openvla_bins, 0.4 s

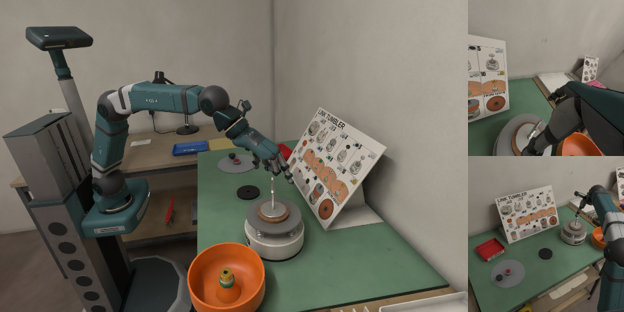R 101 43 667, 31 74 60, 66 28 -70, 72, tips 15 -12 123, 15 106 123, 6 43 74. Camera 575, -8 -89 -44

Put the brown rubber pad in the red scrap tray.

131 173 150 128 128 128 191 128 128 128 128 128 128 128 128 128
